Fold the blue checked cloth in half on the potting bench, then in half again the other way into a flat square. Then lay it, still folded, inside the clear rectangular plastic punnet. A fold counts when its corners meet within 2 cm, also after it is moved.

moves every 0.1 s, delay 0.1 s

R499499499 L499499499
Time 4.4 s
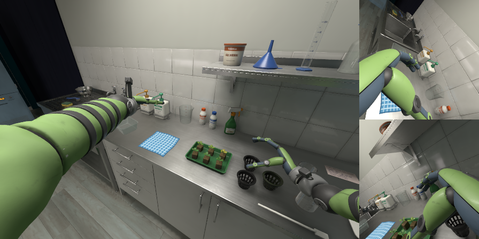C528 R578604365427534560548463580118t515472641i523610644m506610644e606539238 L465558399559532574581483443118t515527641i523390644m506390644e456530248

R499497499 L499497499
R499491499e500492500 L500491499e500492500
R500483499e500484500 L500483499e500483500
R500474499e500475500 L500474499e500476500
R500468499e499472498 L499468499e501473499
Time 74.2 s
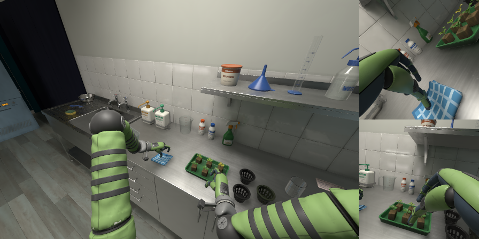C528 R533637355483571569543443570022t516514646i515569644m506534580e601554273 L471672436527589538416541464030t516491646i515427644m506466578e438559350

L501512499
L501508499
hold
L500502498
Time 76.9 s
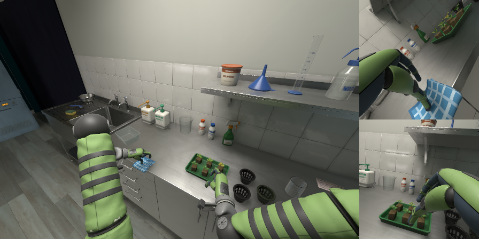C528 R533637355483571569543443570022t516514646i515569644m506534580e601554273 L440673422532586539417545468032t516493646i515427644m506466579e426561347

L485493480511493483500t499498500
L484500479512493481500
L483503479513493480500
L483504479513493480500
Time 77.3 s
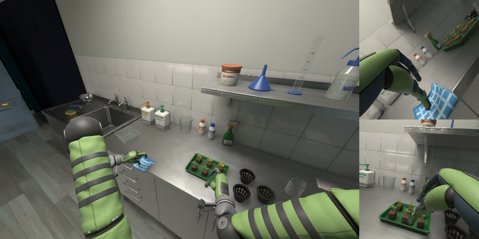C528 R533637355483571569543443570022t516514646i515569644m506534580e601554273 L436670418542576550427561469030t516492646i515427644m506466579e420563345

L483505478513492480500
L483505478512492481500
L484505479512492481500
L485506479513493481500e466540501
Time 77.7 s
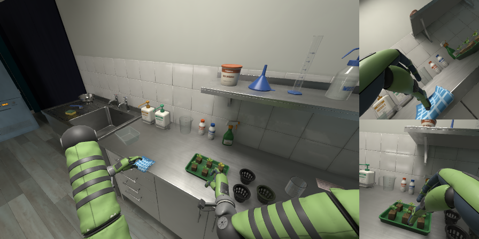C528 R533637355483571569543443570022t516514647i515569644m506534580e601554273 L430671411553554565449582474030t516492646i515427644m506466579e411573348

L487509480513493480500e458544494
L488515482513493480500e452551488
L491525486513492480500e451563487
L495534489513492481500e453573485
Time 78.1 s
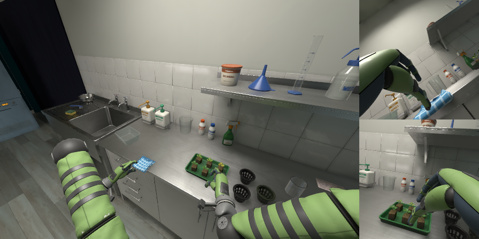C528 R533637355483571569543443570022t516514646i515569644m506534580e601554273 L426673406557534575468593482030t516492646i515427644m506466579e398587347

L497540491512492481500e458583484
L500538496511493482500e465581481
L503532502509494485500e474571481
L508521510507496490500e484554486
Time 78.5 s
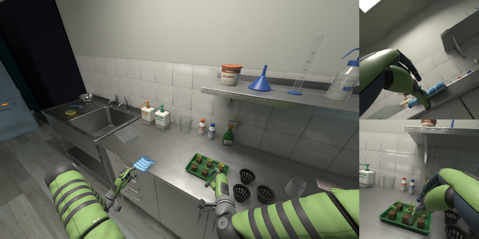C528 R533637355483571569543443570022t516514646i515569644m506534580e601554273 L425685404554508584493600495030t516492646i515427644m506466579e384612342

L512510517504498495500e492534491
L514501521e494520492
L513497520e495512493
L509496514e495508493
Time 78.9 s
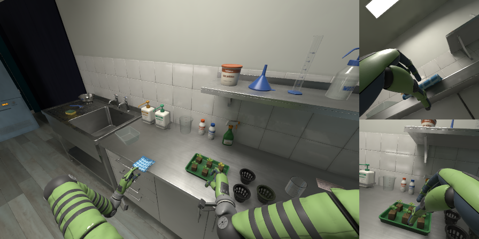C528 R533637355483571569543443570022t516514647i515569644m506534580e601554273 L428688410552500585500600500030t516492646i515427644m506466579e380626338

Le496504494
hold
hold
L501499499
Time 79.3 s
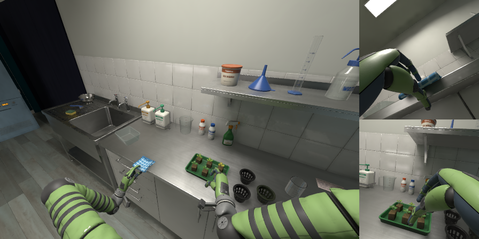C528 R533638355483571569543442570022t516514646i515569644m506534580e601554273 L430688413552500585500600500030t516492646i515427644m506466579e378629335

hold
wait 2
L500498499t499495501i500506500
L500497499499500501500e495499493
L500497499498500501500t499495500i500506500e494498491
